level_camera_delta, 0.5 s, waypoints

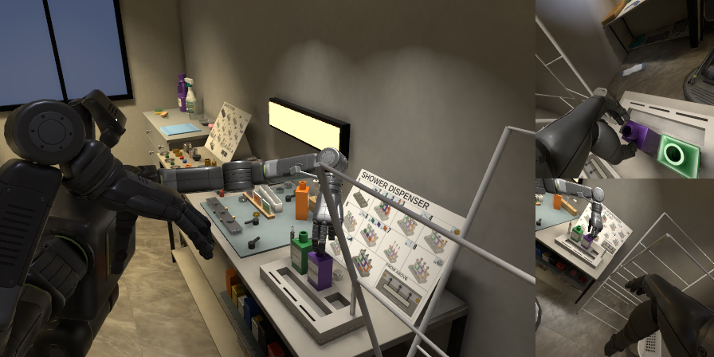R -157 305 481, 0 100 0, 90 0 43, 96, tips 15 -12 123, 21 106 124, 4 106 125, -13 107 122, -28 104 102. L 129 567 938, -2 100 0, 22 0 98, 40, tips 15 -19 124, 24 -74 125, 6 -74 125, -10 -39 64, -21 -39 59. Base. Camera 736, -1 37 93, 100 2 0

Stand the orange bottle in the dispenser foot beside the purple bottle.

R500500501500500500500t500500500 L497459596501431500501t500500500i500500500m500500500r500499501l500500500 B500500500
